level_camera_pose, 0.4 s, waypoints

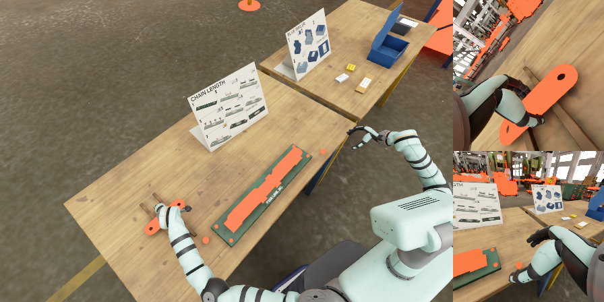R 539 865 685, -64 76 4, 5 0 100, 67, tips 12 -1 104, 18 79 105, 3 79 105. L -259 1048 418, 0 100 0, 72 0 -69, 45, tips 13 -10 105, 18 -68 106, 3 -68 105. Base. Camera 1916, 0 81 59, 100 0 0
R635716421436576504505500600067t500500500i500500500m500500500 L435762355500600500572500431045t500500500i500500500m500500500 B500500500

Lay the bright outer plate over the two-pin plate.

R635716421436576504505500600068 L435760355500600500572500431028t504461487i500527493m500516496
